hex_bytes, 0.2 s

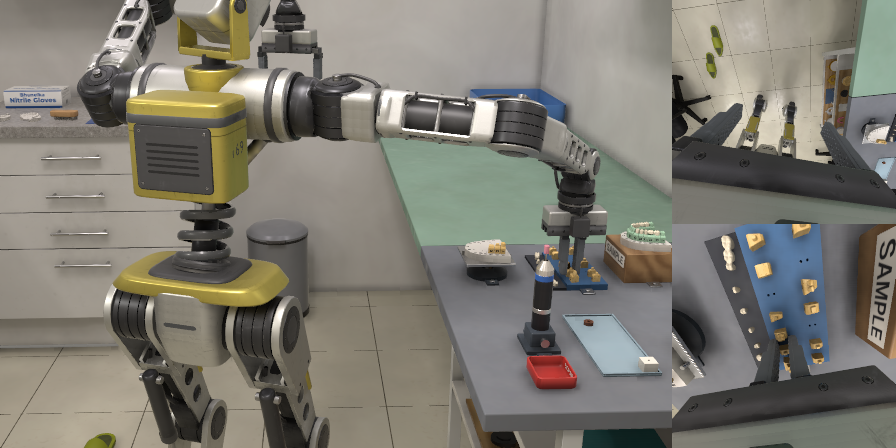R 452 584 1458, 0 100 0, 100 0 3, 14. L -99 278 1755, 0 100 0, 95 0 -30, 110. Base. Camera 612, 0 32 95, 100 0 0

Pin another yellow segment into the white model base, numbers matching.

8007F874E7FF8007E2EAC800800800800800800000800800800
